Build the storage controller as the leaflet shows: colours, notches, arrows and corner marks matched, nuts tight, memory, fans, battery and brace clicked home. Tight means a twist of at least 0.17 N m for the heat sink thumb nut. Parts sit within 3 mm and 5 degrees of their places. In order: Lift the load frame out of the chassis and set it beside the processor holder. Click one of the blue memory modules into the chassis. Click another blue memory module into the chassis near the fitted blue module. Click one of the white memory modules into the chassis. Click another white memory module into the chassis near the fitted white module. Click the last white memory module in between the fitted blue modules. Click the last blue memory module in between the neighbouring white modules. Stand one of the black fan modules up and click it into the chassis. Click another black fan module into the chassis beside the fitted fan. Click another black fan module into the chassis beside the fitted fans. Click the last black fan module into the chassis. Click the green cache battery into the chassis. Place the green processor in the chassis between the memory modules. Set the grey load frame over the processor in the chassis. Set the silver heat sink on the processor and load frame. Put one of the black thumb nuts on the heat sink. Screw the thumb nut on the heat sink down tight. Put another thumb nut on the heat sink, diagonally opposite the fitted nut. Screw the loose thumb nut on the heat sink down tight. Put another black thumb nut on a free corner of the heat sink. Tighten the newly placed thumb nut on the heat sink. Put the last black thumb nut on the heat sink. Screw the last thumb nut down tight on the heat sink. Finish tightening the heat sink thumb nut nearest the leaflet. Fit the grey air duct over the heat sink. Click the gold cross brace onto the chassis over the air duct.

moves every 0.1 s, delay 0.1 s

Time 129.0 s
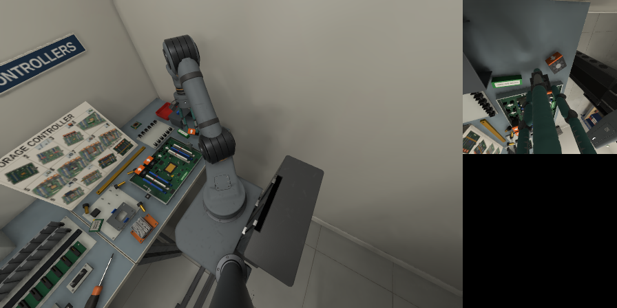C560 R449670390501594467596508525054e468565373

R498523498496494508500
R499517499499498503500
R500511500
R501507501
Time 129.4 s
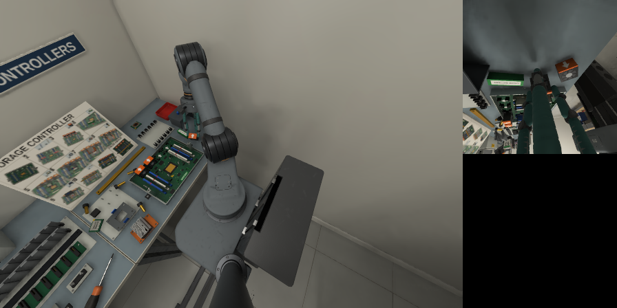C560 R449679389494592462593519532054e469571378

R501505505
R501505509
R501506510
R502507510
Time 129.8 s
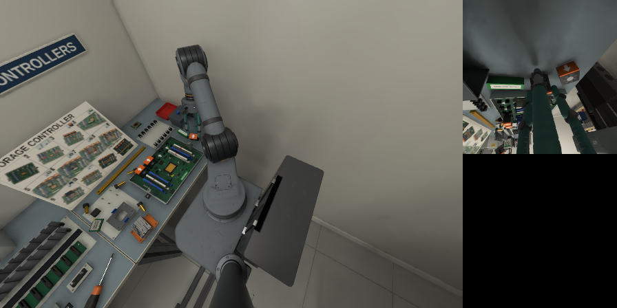C560 R449680391494591460593520531054e469573380

hold
R501506504
hold
hold
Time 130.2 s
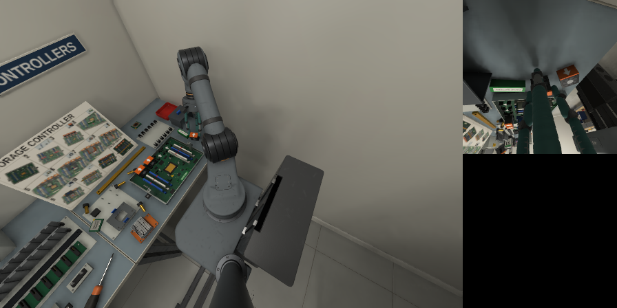C560 R449680393494592460593520531054e469575381

R500505501502499500510
hold
R500502500
hold
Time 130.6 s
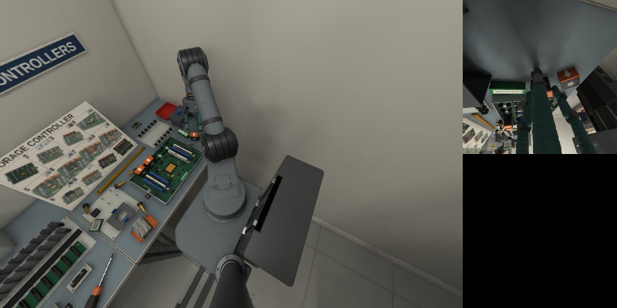C560 R449682393494592461593520532064e469574380

hold
hold
hold
R500494500
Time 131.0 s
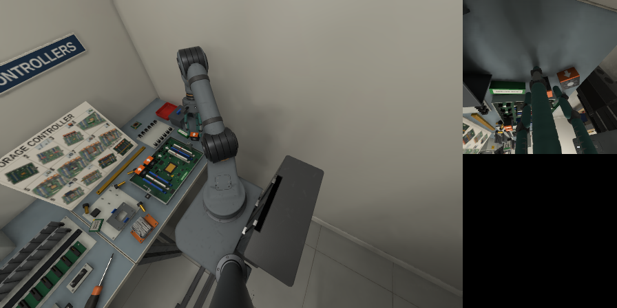C560 R449682393494592462593520532064e469574380

R500485500501500500484
R500474498504496501500
R500467495508490502500
R501474491515482503500
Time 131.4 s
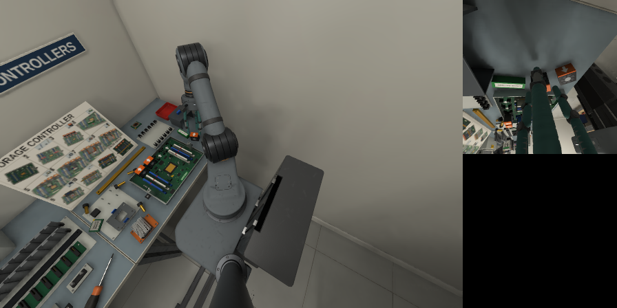C560 R449675393494593464592519535057e470569377

R501488488520475503500e504464459
R501499487521472501500e502472460
R502505489519474499500e498480468
R500511494511485499500e496493486
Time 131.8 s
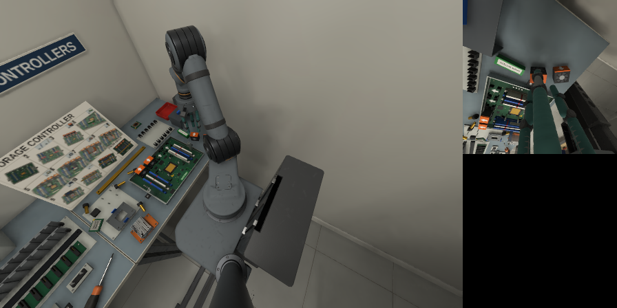C560 R449668388498600490573508568048e471553360

R499513498504495499500
R500510501
hold
hold
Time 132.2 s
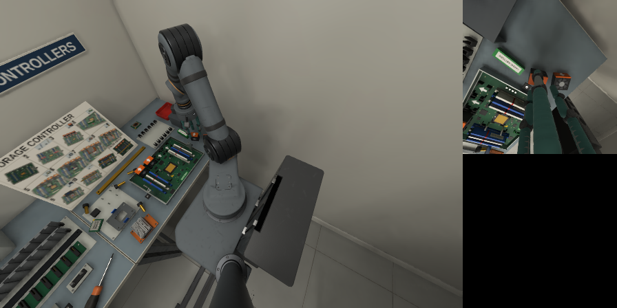C560 R449673386500600501563499578048e470552356

hold
hold
hold
hold
R500505500499499500500
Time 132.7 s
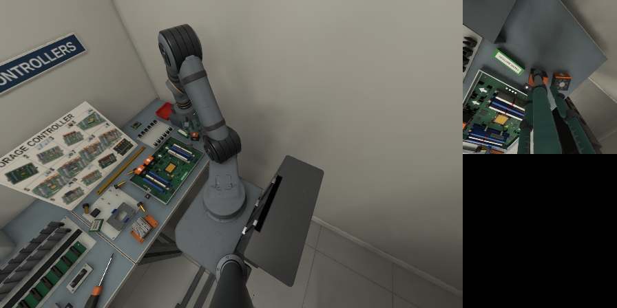C560 R449673387500600501563499578048e469552357

R500511501
R500514501499499501500
R500512501499498501500
R500507500
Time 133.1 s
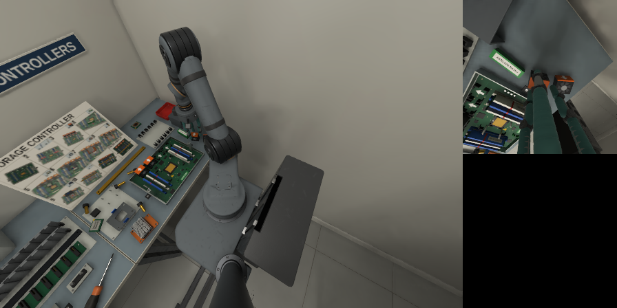C560 R449677387500600499561501579048e468554359

hold
hold
R500499500500500500480
hold
hold
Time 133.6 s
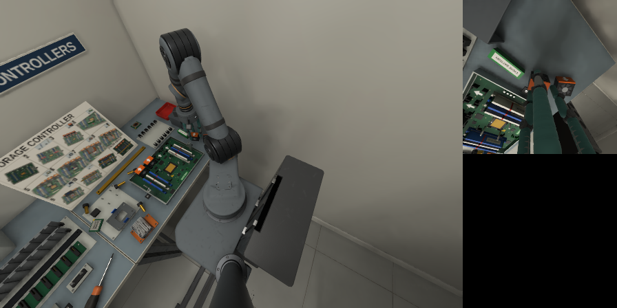C560 R449678387500600499561501579046e468555361

hold
hold
hold
hold
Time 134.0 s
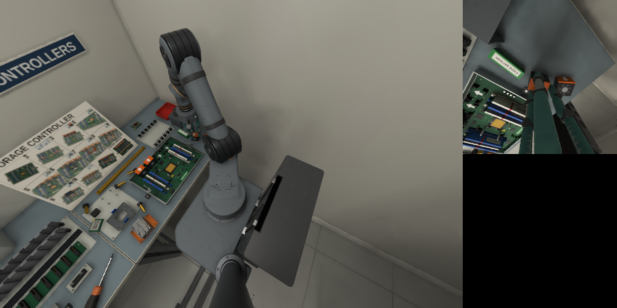C560 R449678387500600499561501579036e468555361

hold
hold
hold
R500494500
R500485500
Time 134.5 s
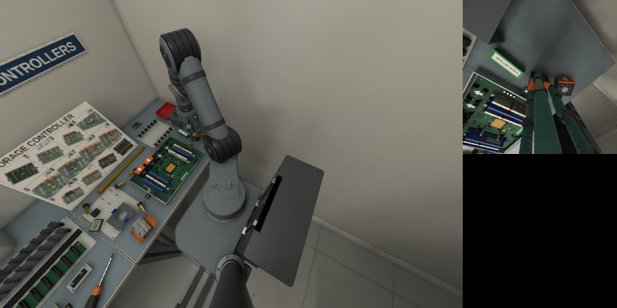C560 R449678387500600499561501579036e468555361

R498474498500498500500
R493465496500495500500
R480469488500486500500
R467479480500477500500
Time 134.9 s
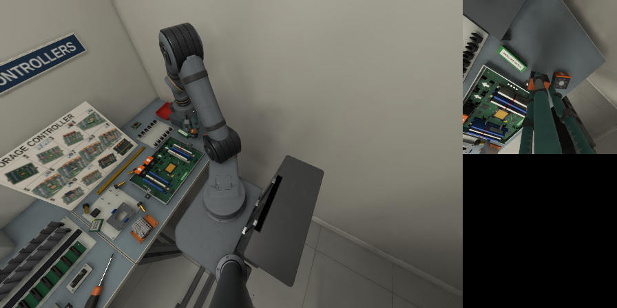C560 R447666386499600500556501583036e470549352

R456489474500469500500
R450496470500465500500
R449500468500463500500
R449501468500463501500
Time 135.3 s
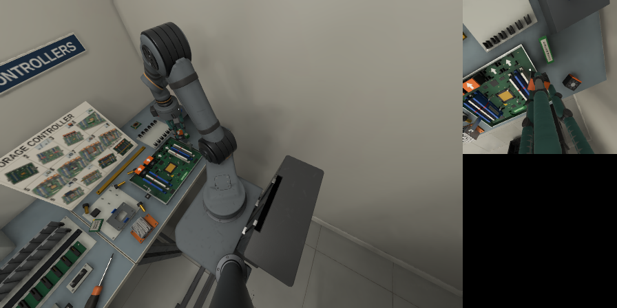C560 R430661375500600500517500598036e462548346

R450500469499464501500
R453502471499466501500
R464513478500474501500
R477524486500483501500
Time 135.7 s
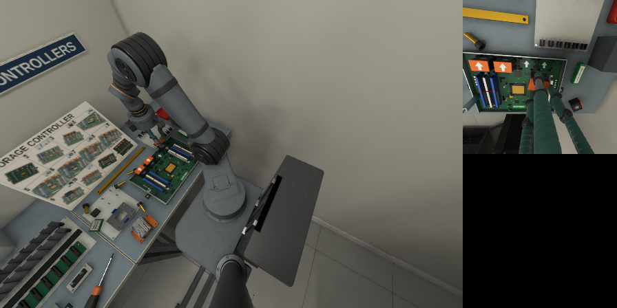C560 R406663361501600499458501591036e444552339

R490523494500492501500
R498517500
R501509501
hold
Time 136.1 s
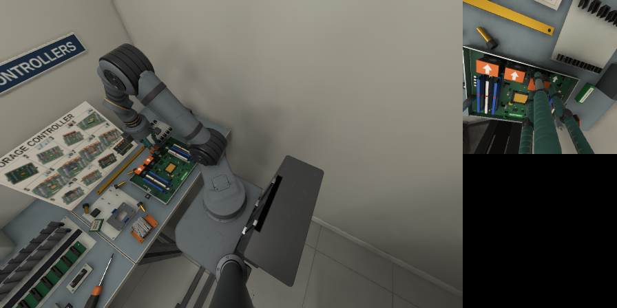C560 R402671358500600500448500586036e439556340

hold
hold
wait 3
R501503499
R501506499500500499500
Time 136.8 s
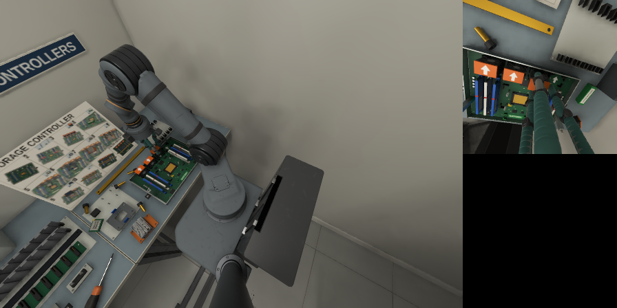C560 R402672358500600500449500586036e439556340

R500508500
R499509500
R501511500
R501511500
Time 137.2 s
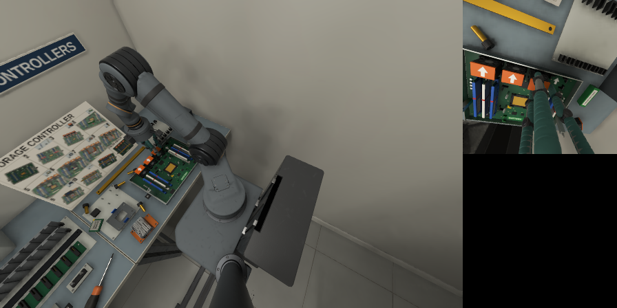C560 R402675358501600499449501586036e437558341

R501511500
R500515500
R500516500
hold
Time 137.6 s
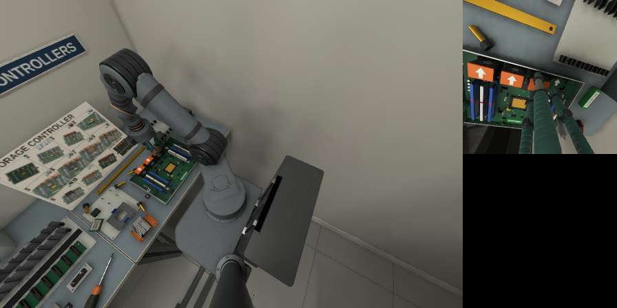C560 R401677359499600500449500586036e435559342

hold
R501510500
R501506500
R501502500
